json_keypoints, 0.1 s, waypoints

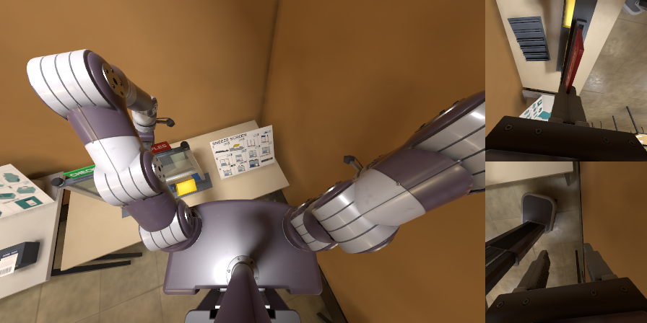R 177 -372 1226, -6 4 -100, 40 -91 -6, 59. L 376 399 1261, -15 39 -91, -94 -35 0, 4. Base. Head 0 62. Camera 7 0 1830, 47 0 -88, 0 -100 0
{"right": {"points": [183.4, -377.1, 1346.0, 160.7, -336.0, 1228.7, 192.8, -408.6, 1224.0]}, "left": {"points": [394.1, 352.4, 1369.7, 365.2, 395.2, 1260.7, 387.7, 403.5, 1260.6]}, "base": [0.0, 0.0, 0.000], "head": [-0.001, 1.081]}

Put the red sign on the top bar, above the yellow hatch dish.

{"right": {"points": [183.1, -377.2, 1346.0, 160.4, -336.1, 1228.6, 192.5, -408.7, 1224.0]}, "left": {"points": [395.0, 352.0, 1367.2, 368.4, 395.6, 1258.2, 387.2, 402.5, 1258.2]}, "base": [-0.1, -0.1, 0.000], "head": [0.001, 1.079]}
